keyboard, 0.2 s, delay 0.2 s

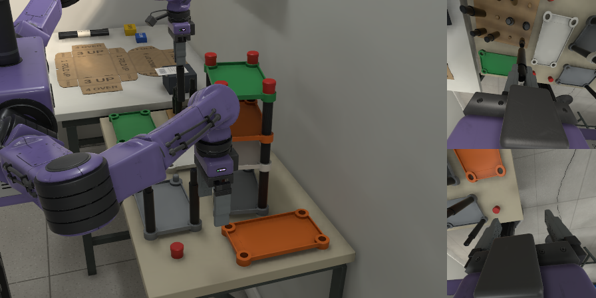R -14 601 855, 0 100 0, 32 0 -95, 94. L -128 549 1550, 1 100 1, 29 0 -96, 17. Base. Camera 821, 1 49 87, 100 -1 0

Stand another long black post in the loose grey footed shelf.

L> a14 f7 s43 e3 x17
